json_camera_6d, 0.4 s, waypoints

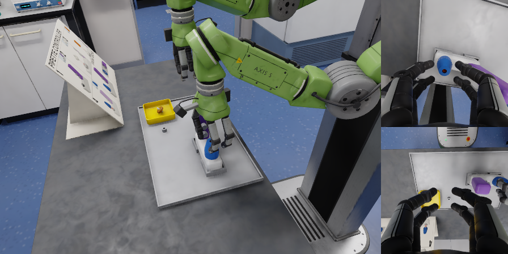R -9 -163 781, 7 76 64, 27 61 -75, 27, tips 18 -21 147, 18 22 147, -18 21 147, -18 -21 146. L 55 31 679, 8 76 64, -44 -55 71, 40, tips 18 28 147, 18 -28 147, -18 -28 147, -18 28 147. Base. Camera 570, -7 -76 -65
{"right": {"position": [-0.009, -0.163, 0.781], "rotation": [0.960, -0.229, 0.164, 0.272, 0.607, -0.747], "gripper": 0.027, "thumb": [0.018, -0.021, 0.147], "index": [0.018, 0.022, 0.147], "middle": [-0.018, 0.021, 0.147], "ring": [-0.018, -0.021, 0.146]}, "left": {"position": [0.055, 0.031, 0.679], "rotation": [-0.895, 0.340, -0.291, -0.440, -0.553, 0.708], "gripper": 0.040, "thumb": [0.018, 0.028, 0.147], "index": [0.018, -0.028, 0.147], "middle": [-0.018, -0.028, 0.147], "ring": [-0.018, 0.028, 0.147]}, "base": [0.000, 0.000, 0.000]}

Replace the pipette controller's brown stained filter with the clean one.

{"right": {"position": [-0.009, -0.163, 0.781], "rotation": [0.959, -0.231, 0.162, 0.273, 0.607, -0.746], "gripper": 0.026, "thumb": [0.018, -0.021, 0.147], "index": [0.018, 0.022, 0.147], "middle": [-0.018, 0.020, 0.146], "ring": [-0.018, -0.022, 0.147]}, "left": {"position": [0.075, 0.013, 0.613], "rotation": [-0.826, 0.413, -0.383, -0.558, -0.507, 0.657], "gripper": 0.050, "thumb": [0.018, 0.033, 0.147], "index": [0.018, -0.033, 0.147], "middle": [-0.018, -0.033, 0.147], "ring": [-0.018, 0.033, 0.147]}, "base": [0.000, 0.000, 0.000]}
